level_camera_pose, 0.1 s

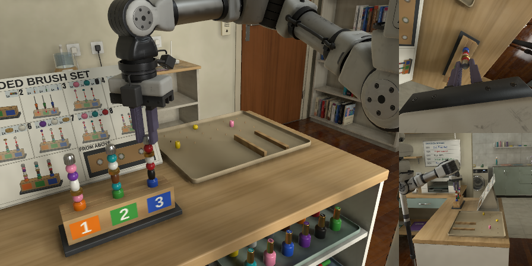R -113 246 571, 1 100 2, 94 0 -34, 18. Base. Camera 426, -1 39 92, 100 3 0
R472562393501600502594500466018 B500500500

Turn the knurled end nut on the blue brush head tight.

R472562393500600502584501446033
